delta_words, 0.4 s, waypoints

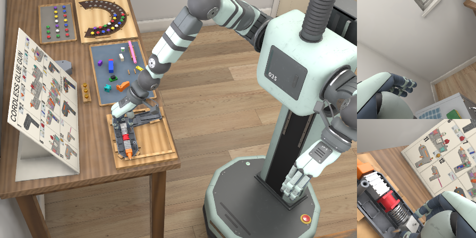R -137 1059 949, 3 100 1, -96 3 -27, 11, tips 13 23 104, 13 55 105, 5 38 53, -9 36 47. L 314 791 561, 0 100 0, 80 0 60, 81, tips 13 10 103, 18 -89 104, 3 -89 105, -11 -90 102. Base. Camera 1096, 3 73 68, 100 -4 0

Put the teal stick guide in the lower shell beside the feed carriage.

R up 7 away 1 open 2t500498500i500502500m500500505r500499505 L right 0 tipaway 0 B500500500
